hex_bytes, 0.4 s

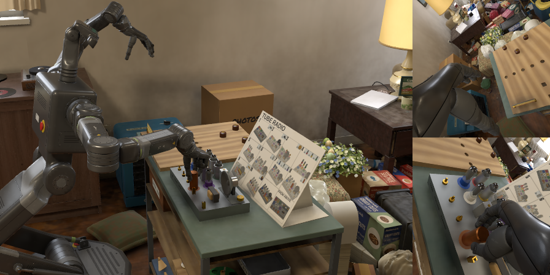R -40 907 1780, 2 100 -1, 51 0 86, 28, tips 14 23 124, 24 66 125, 7 67 125, -10 43 56, -22 42 51. L -289 603 2330, 0 100 0, -88 0 -47, 96, tips 15 12 123, 21 -106 124, 4 -106 125, -13 -107 122, -28 -104 102. Base. Camera 1006, 0 39 92, 100 -1 0

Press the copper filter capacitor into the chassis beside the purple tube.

99E9495B57FD8088C19FE80B7DD80180183D8017FF8338018067F982D7F97F98218038047FE800800800000800800800800800800800800800800800800800800800800800800
